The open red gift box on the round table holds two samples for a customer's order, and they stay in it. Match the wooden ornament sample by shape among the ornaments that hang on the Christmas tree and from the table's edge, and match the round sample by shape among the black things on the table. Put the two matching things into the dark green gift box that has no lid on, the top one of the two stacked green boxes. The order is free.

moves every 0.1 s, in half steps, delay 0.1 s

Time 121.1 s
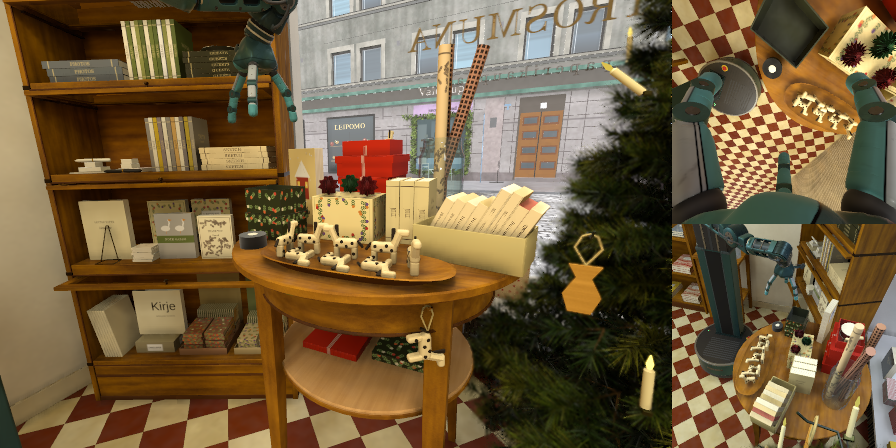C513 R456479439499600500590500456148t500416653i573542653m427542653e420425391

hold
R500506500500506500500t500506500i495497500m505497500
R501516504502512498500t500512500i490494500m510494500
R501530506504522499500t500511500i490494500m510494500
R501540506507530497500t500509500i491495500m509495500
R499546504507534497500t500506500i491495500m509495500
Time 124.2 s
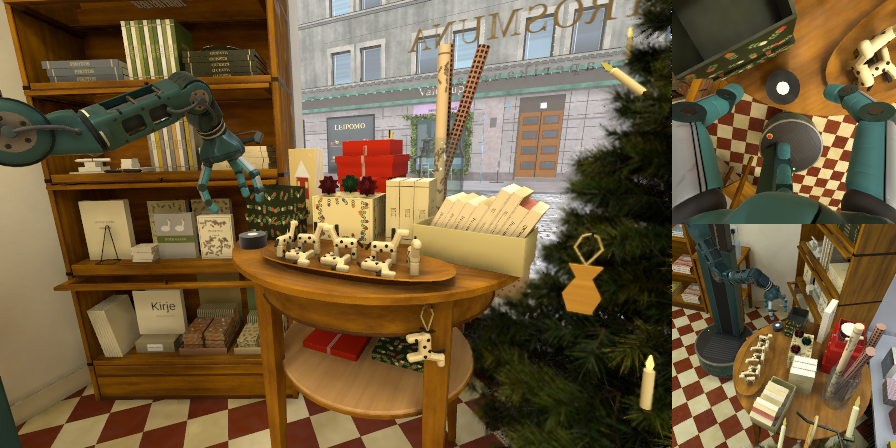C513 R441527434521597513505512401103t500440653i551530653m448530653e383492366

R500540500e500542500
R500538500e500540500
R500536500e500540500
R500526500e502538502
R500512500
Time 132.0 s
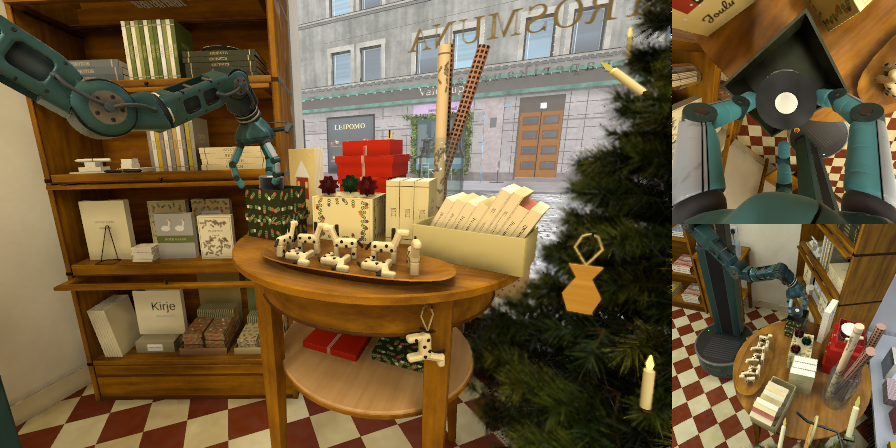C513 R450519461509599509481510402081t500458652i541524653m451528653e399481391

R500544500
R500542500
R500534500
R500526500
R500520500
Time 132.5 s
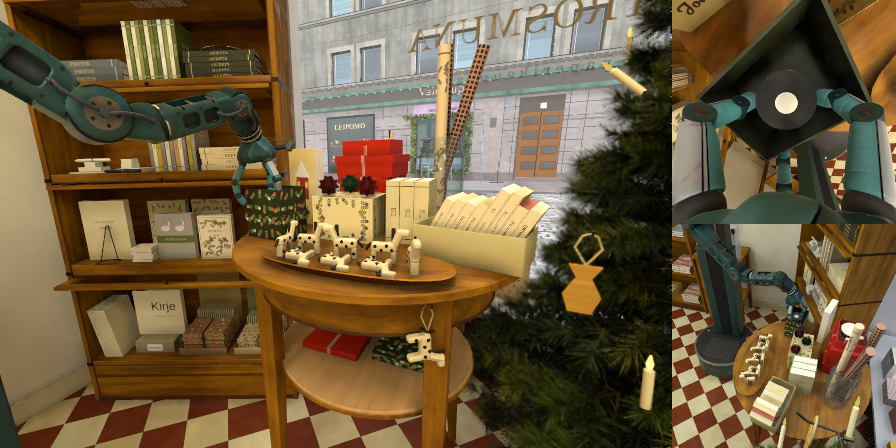C513 R450530461509599509481510402081t500458652i541524653m451528653e398484390

R500520500
R500512500
hold
hold
hold
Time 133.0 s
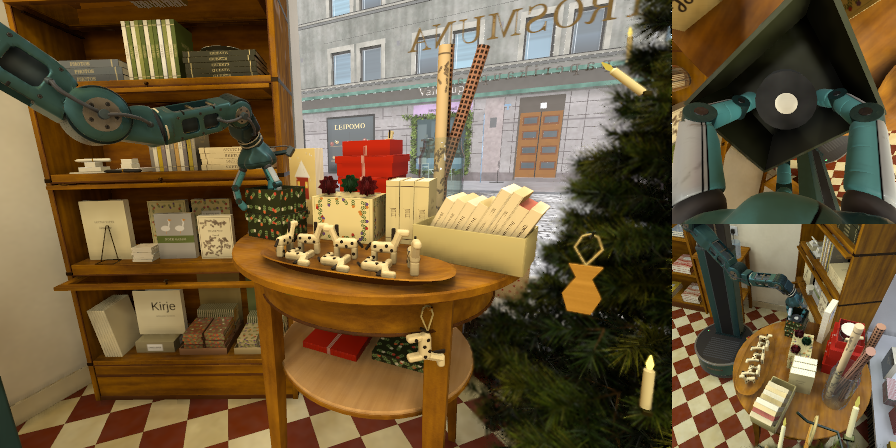C513 R450532461510599509481511402081t500458652i541524653m451528653e398484390

Rt500490500i506503500
Rt500489500i508505500
Rt500488500i509505500
R500500500t500496500i504502500
Rt500502500i498499499
Rt500505501
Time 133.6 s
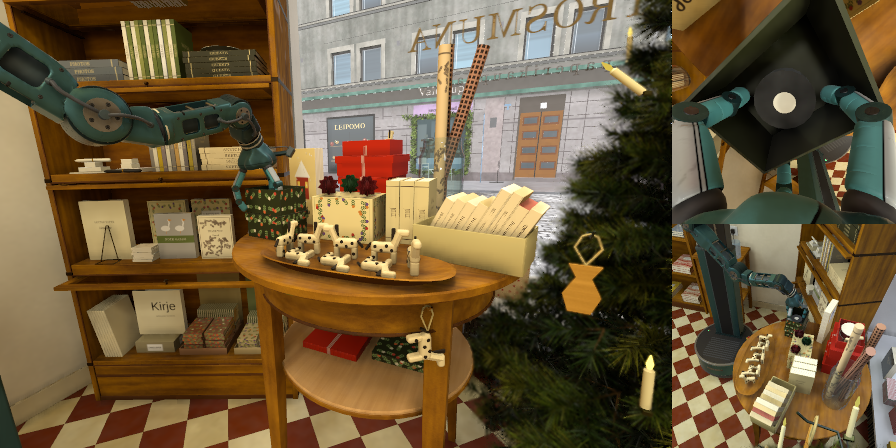C513 R450533461509599509481510402095t500447652i549528653m451528653e398484390

hold
hold
Rt500501500
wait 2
R500478500
R500456500
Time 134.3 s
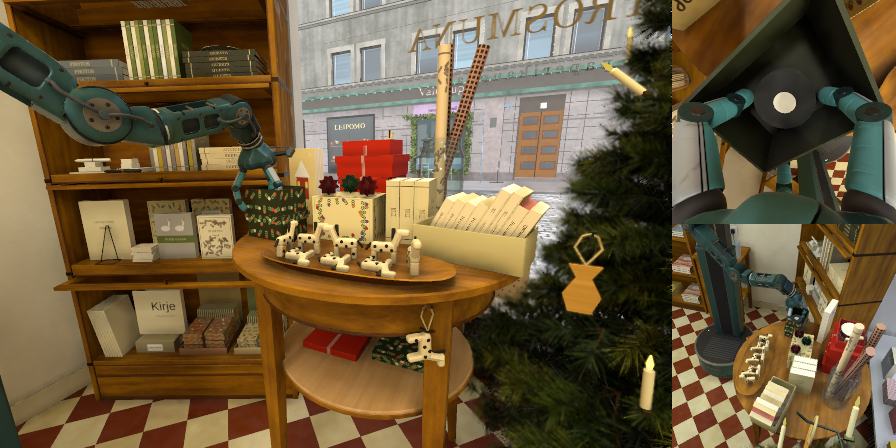C513 R450533461509599509481510402089t500452653i546526652m451528653e398484390

R500438500
R500432498
R500438500
R500454500
R500478500
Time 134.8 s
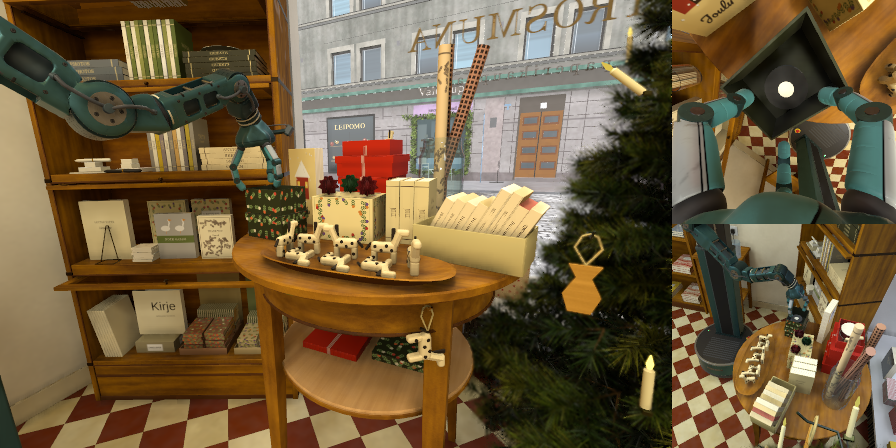C513 R450518461510599509481511402089t500452653i546526652m451528653e399482391

R500492500
hold
hold
R510496487495494495500t500503500i497498500m502499500
R518492472491488491500t500508500i492496500m507496500
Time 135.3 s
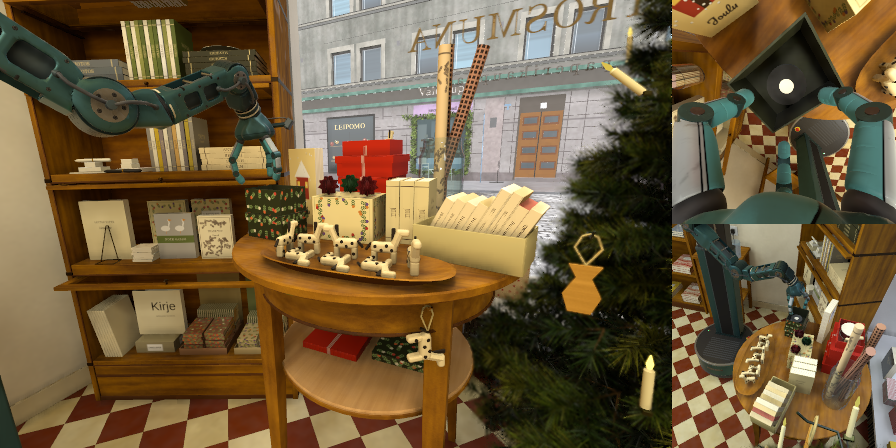C513 R450515461510599508482510402089t500452653i546526652m451528653e400481392

R526488459488482486500t500512500i489494500m510494500
R532486450484478482500t500511500i490494500m510494500
R536484447483474479500t500506500i490494500m510494500
R536486445481474479500t500503500i496498500m510494500
R534488446481474481500i496498500m505497500
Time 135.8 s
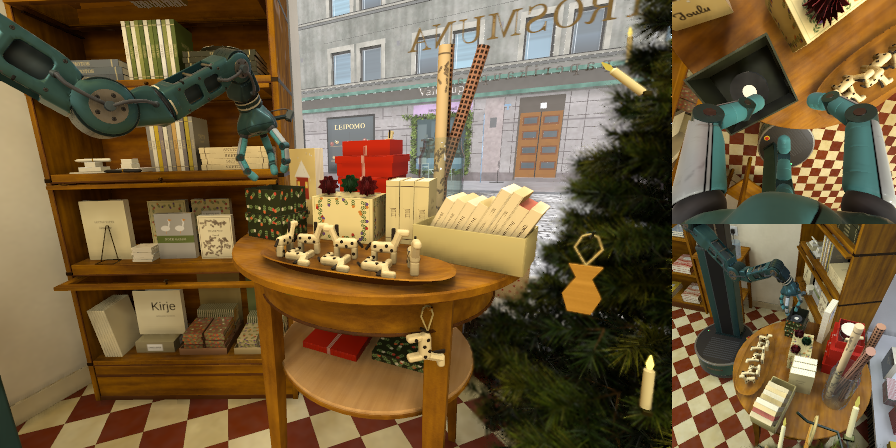C513 R459511448525597499502498400060t500465653i533519652m463521653e402481389

R536490447481474481500m505497500
R536492447481474479500t500502499i497498499m503498499
R534494444481476479500t500500499i499499500m503498500
R534494444481476479500t500499500
R534496444481474481500
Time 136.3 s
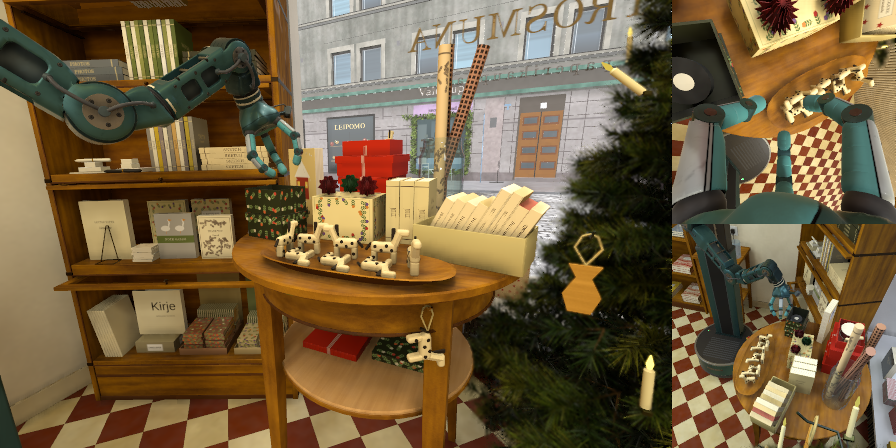C513 R469509433544589490523478405052t500466652i530517652m470518652e404484384

R534498444481474481500
R534498446481476479500
R534500446479476479500
R534500446479476479500
R534504446481476479500
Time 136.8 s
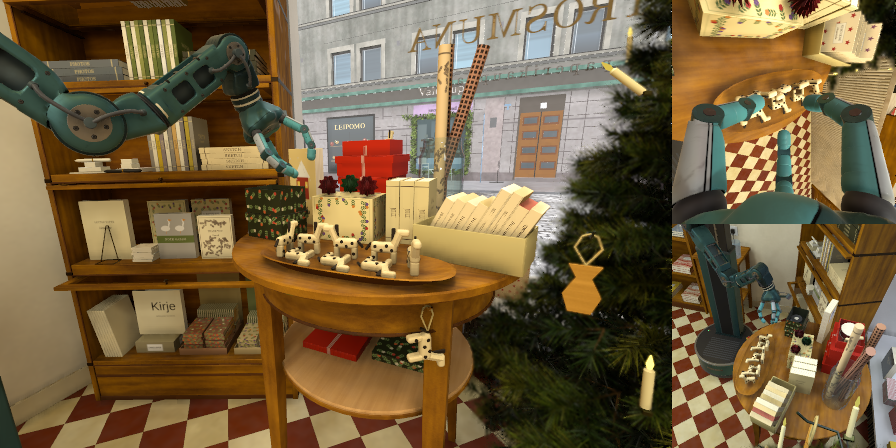C513 R479508418563577488539455419053t500465653i530517652m470517653e404489378

R534504444481474479500
R534504444481476479500
R534504446481476479500
R534506448479476479500
R534508448479476479500
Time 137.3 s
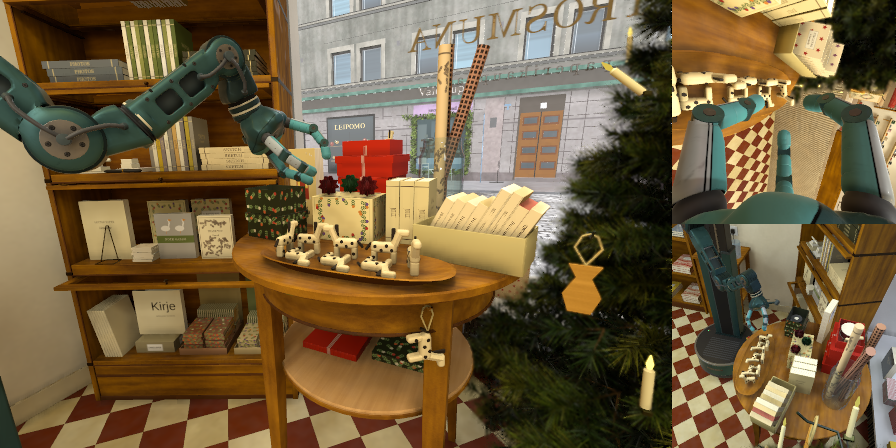C513 R489508403579561492544434439053t500465653i530517652m470517653e402495369

R534508446479476479500
R532506446479476479500
R532508448481476479500
R532510448481476479500
R533510450479476479500
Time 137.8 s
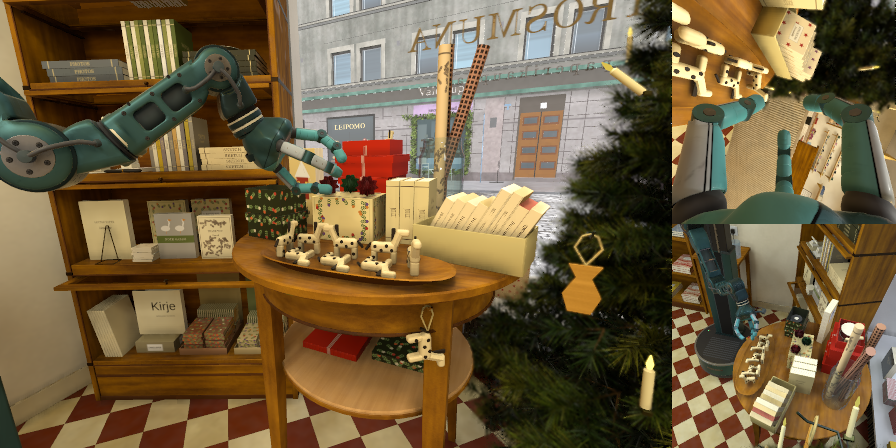C513 R498510389590543502541416464053t500465653i530517652m470517653e399500360

R533510450479476479500
R532508450479476479500
R532510450479476479500
R532510450479476479500
R531512452479478479500
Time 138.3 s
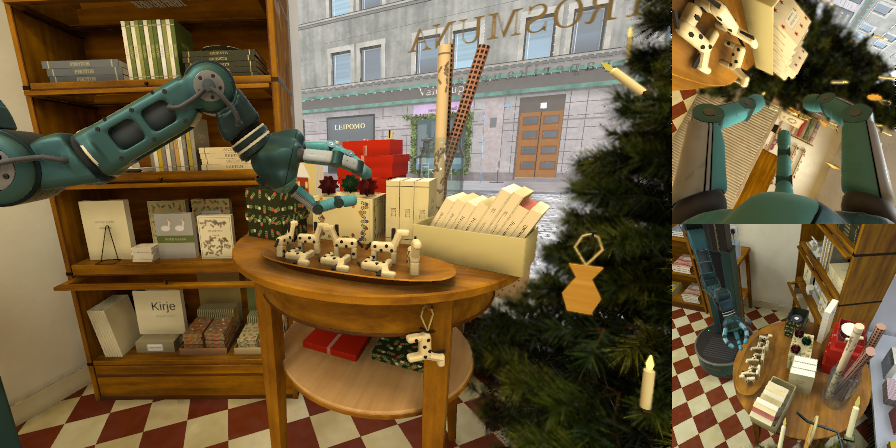C513 R507512375595526516528405490053t500465653i530517652m470517653e397503351

R531512452479478479500
R533510452479476479500
R533510452479476479500
R531510454479478479500
R531510454477478478500
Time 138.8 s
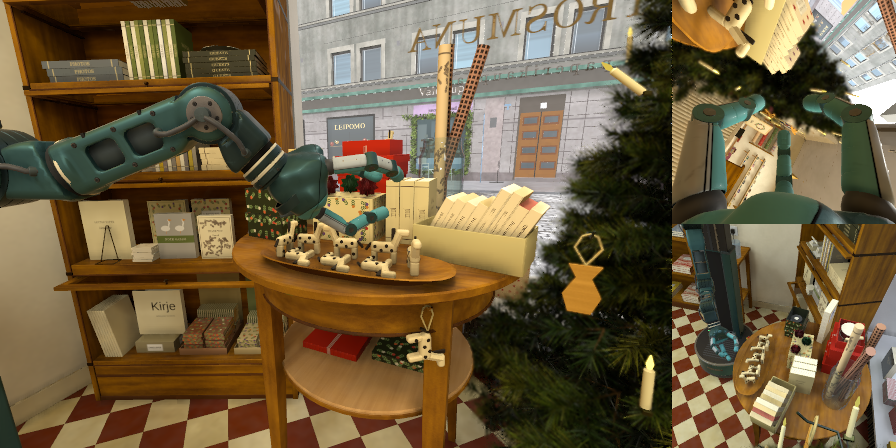C513 R516515363594512533508401513053t500465653i530517652m470517653e398503343

R533510456477476478500
R533510456479476479500
R530510458479478481500
R530508458479478481500
R528508462481480481500
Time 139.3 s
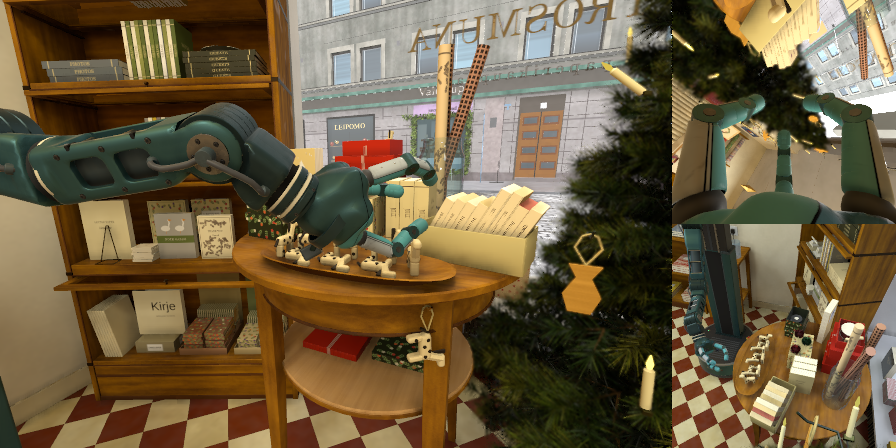C513 R524517351586503551484407532053t500465653i530517652m470517653e405499335

R522506471484484486500
R515504480487488490500
R508502489493494495500
hold
hold
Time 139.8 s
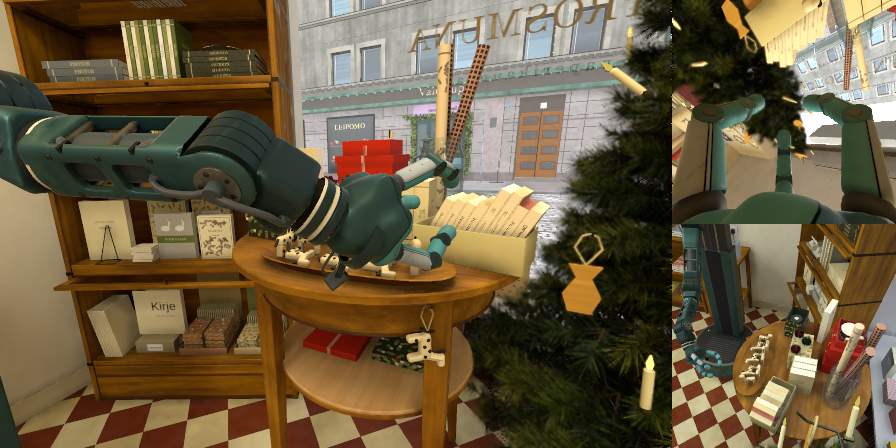C513 R529518345580500561470413540053t500465653i530517652m470517653e413491329

hold
hold
R500502500
R500508500e500510500
R500516500e498520500
R500526500e498528500
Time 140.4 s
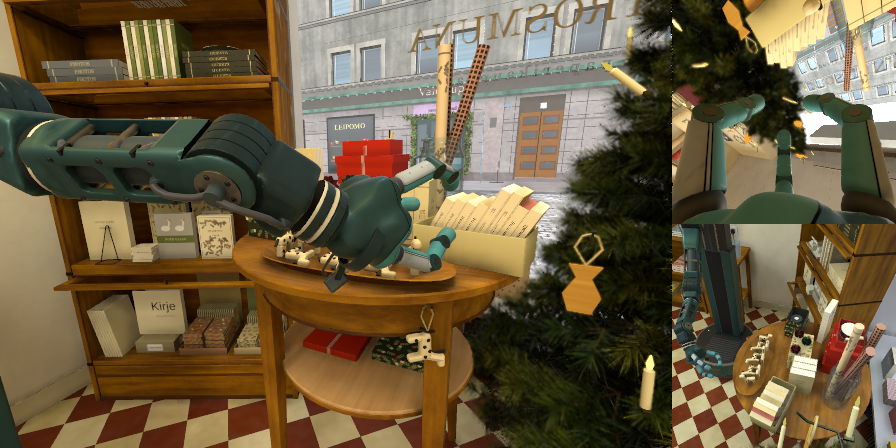C513 R529520345580500560470413540053t500465653i530517652m470517653e413491329

R500532500e500534500
R500540500e500540500
R500548500e500542500
R500554500e502540500
R500548500e502540500
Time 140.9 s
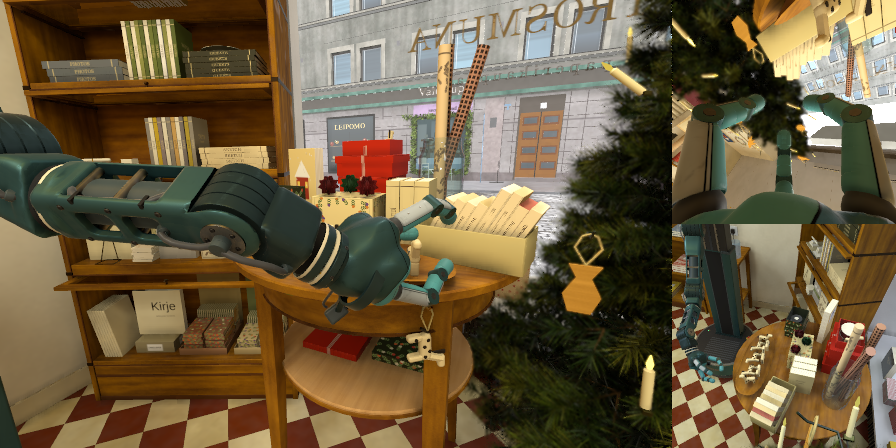C513 R528531345580501560470413540053t500465653i530517652m470517653e413501329

R500540498e500540500
R500538500e500540500
R500540500e500540500
R500540500e500542500
R500542500e500542500
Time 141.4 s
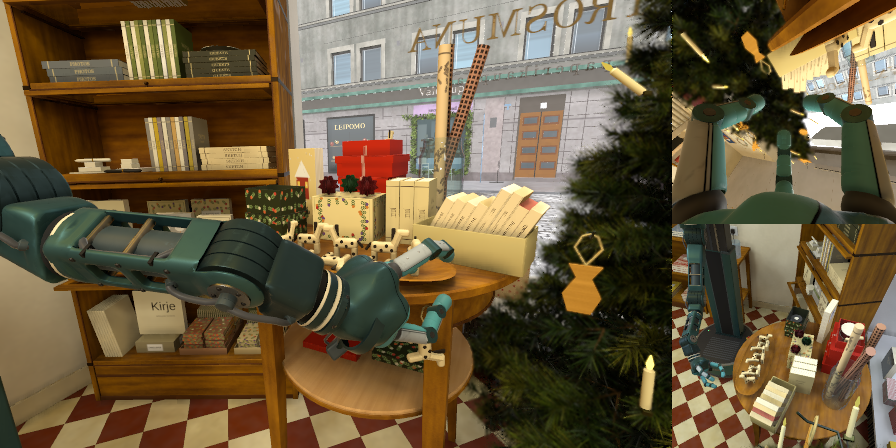C513 R528542345580500560470413540053t500465653i530517652m470517653e414512329

R500544500e500542500
R500542500e500542500
R500540500e500542500
R500540500e500542500
R500542500e500542500
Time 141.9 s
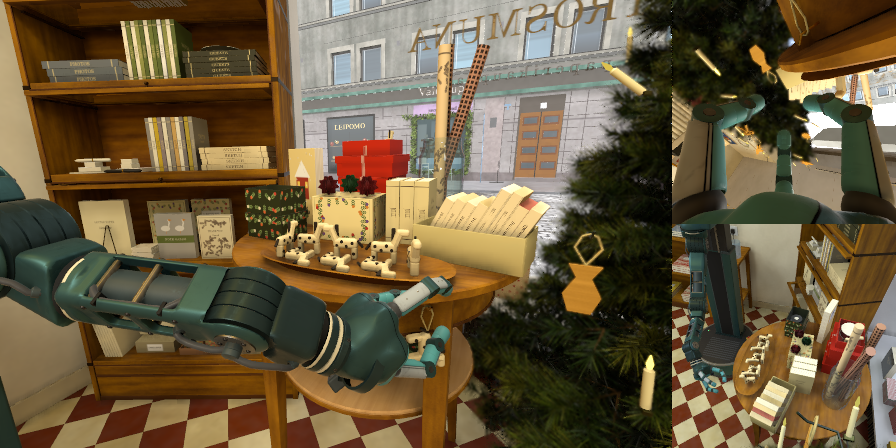C513 R529554345580500560470413540053t500465653i530517652m470517653e414523329

R500540500e500542500
R500542500e500542500
R500544500e500542500
R500542500e500542500
R500540500e500542500
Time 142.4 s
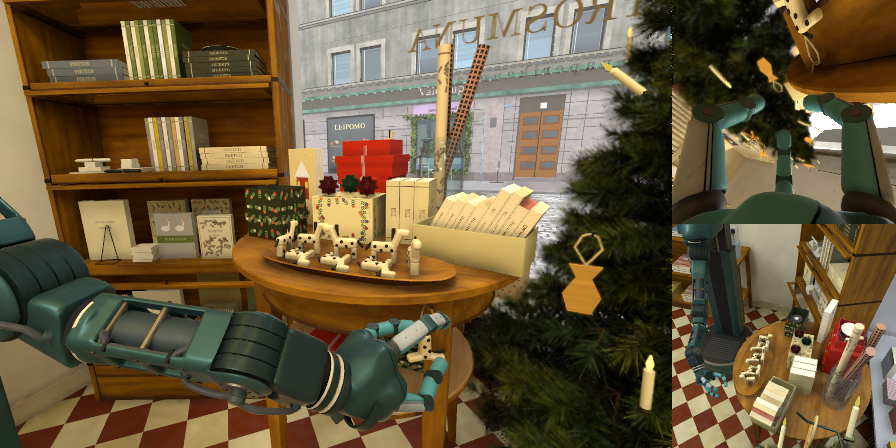C513 R529565345580500560470413540053t500465653i530517652m470517653e414535329

R500542500e500542500
R500542500e500542500
R500542500e500542500
R500540500e498542500
R500540500e498542500
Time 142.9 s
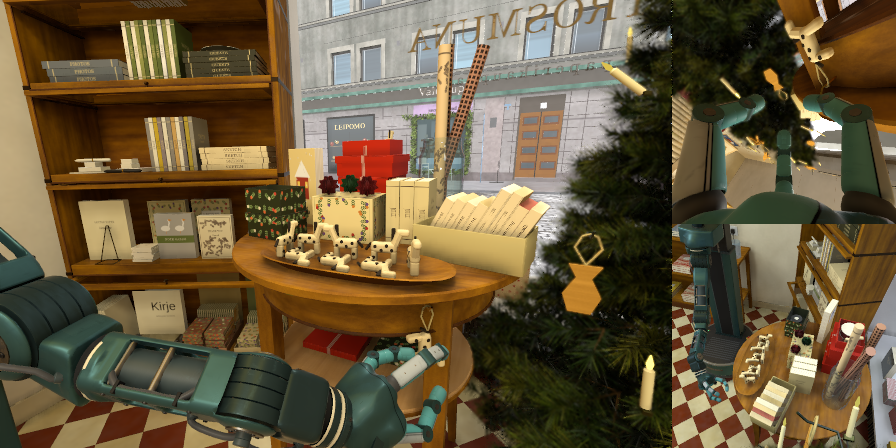C513 R529577345580500560470413540053t500465653i530517652m470517653e414546329

R500542500e500542500
R500540500e498544500
R500532500e498546500
R500526500e496540501
R500516500e498524500
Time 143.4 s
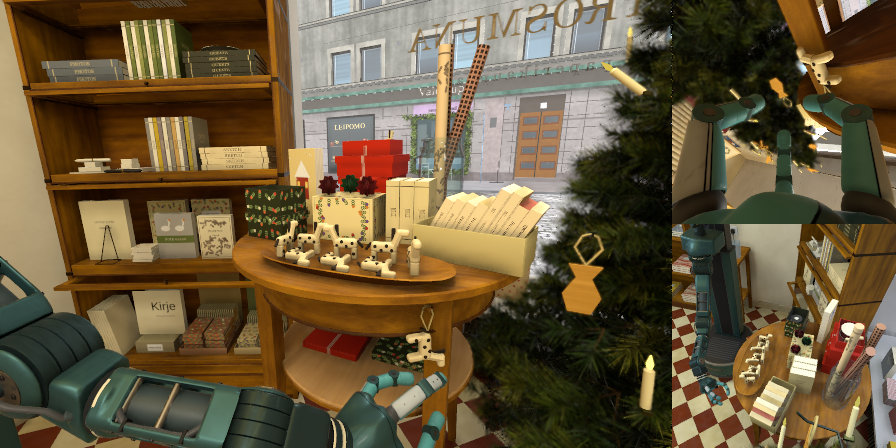C513 R529587345580500560470413540053t500465653i530517652m470517653e414558329

R500508500
hold
hold
hold
R497498522
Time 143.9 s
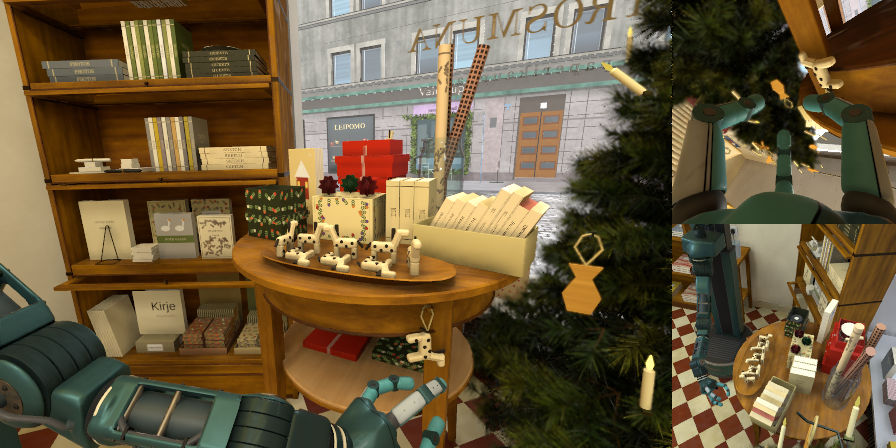C513 R529588345580500560470413540053t500465653i530517652m470517653e413561329

R494494544500500498500
R493492564
R496494570
R502494559
R506498543
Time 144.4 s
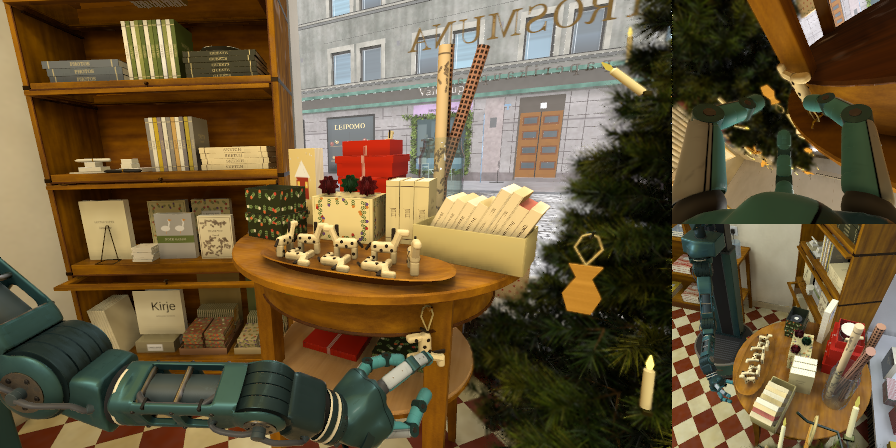C513 R528587359580500560470413540053t500465653i530517652m470517653e411564335

R512500532
R516500529
R521500523
R523502522
R521502519498500500500
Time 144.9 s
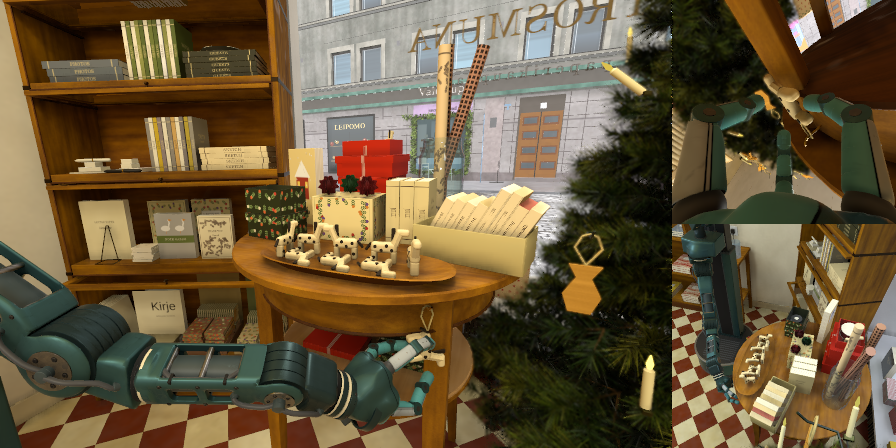C513 R532587367580500560470413539053t500465653i530517652m470517653e415561339

R520502517
R512502512
hold
hold
hold
Rt500506500i496498500m505497500
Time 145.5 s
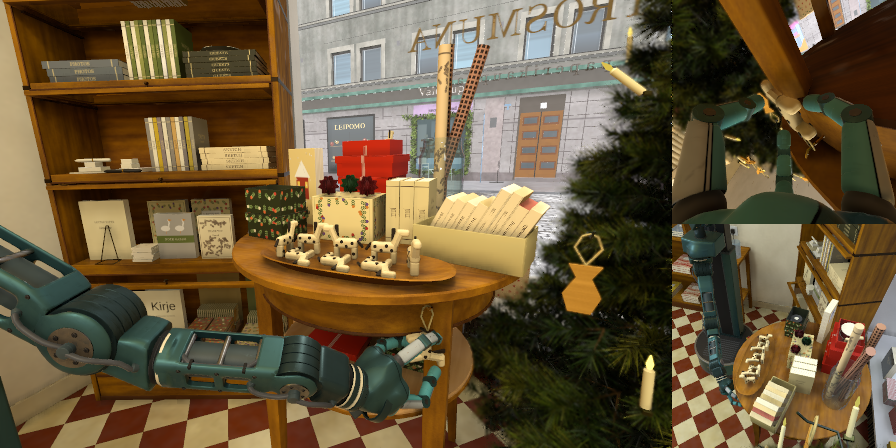C513 R535587370580500560469414540053t500465653i530517652m470517653e420555341

Rt500511500i491495500m510494500
Rt500512500i490494500m511494500
Rt500512500i490494500m511494500
Rt500505500i490495500m505497500
Rt500505500i496498500m505497500
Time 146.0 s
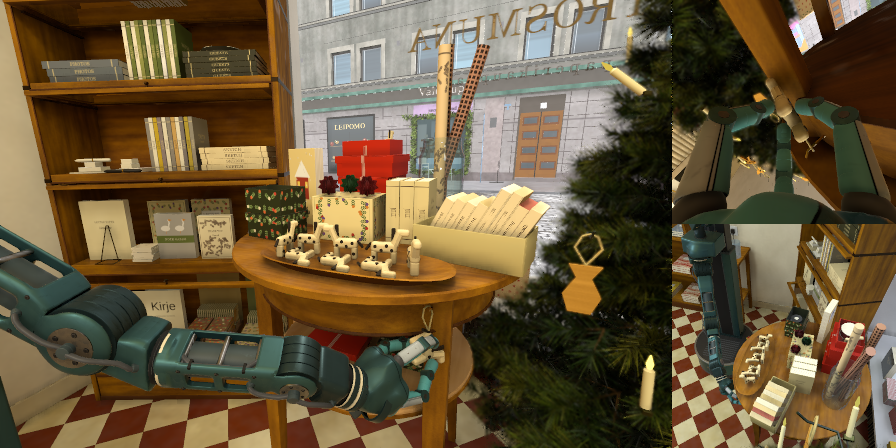C513 R535587370580500560470414540027t500479653i520511653m482511653e420555341

Rt500503499i497498498m504498498
Rt500508496i491495494m510494494
Rt500512494i484491491m515491491
Rt500512494i483490491m515491491
hold
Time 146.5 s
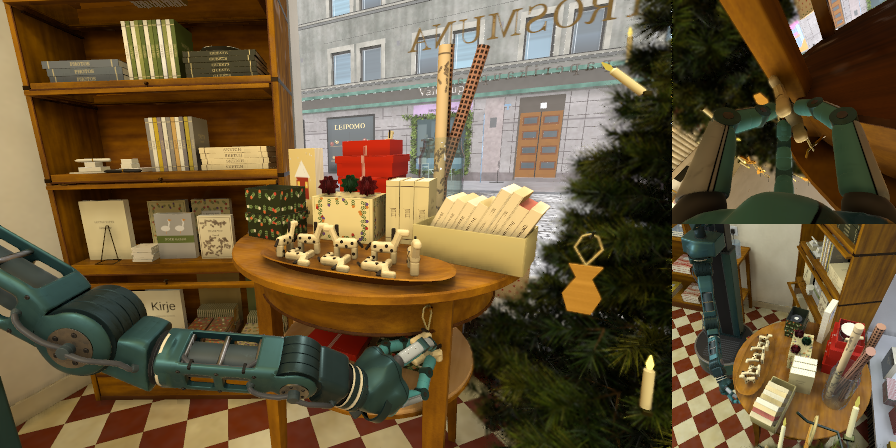C513 R535587370580500560470414540017t500486650i520511652m488507650e420555341

Rm511494494
hold
hold
R501494496
R501488492
R502488488
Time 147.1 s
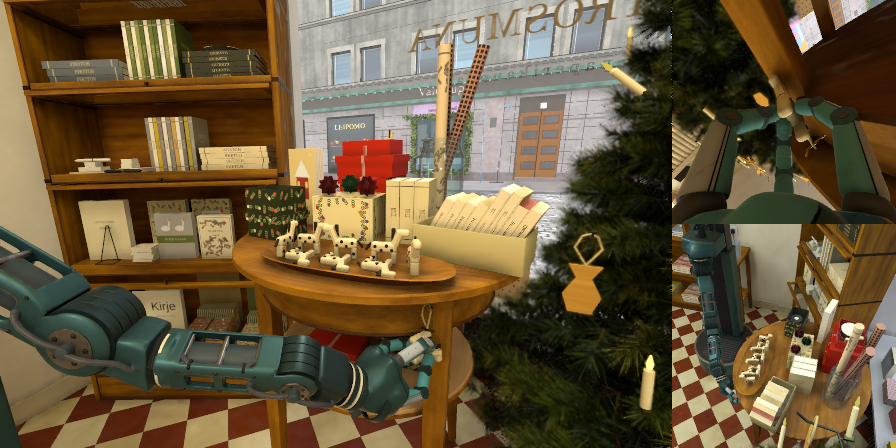C513 R535586370580500560470414540015t500488649i520512653m490506649e420555341

R502492488
R502492486
R503494482
R503498478
R505500477
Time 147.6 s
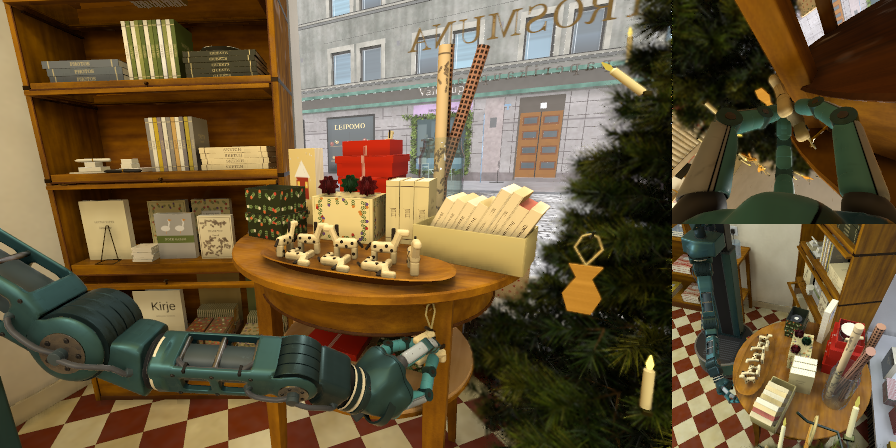C513 R536584366580500560470414540015t500488649i520512653m490506649e420555339

R507500469
R506496460498500498500
R503482450494496497500
R498466445489488494500
R490444444483480491500
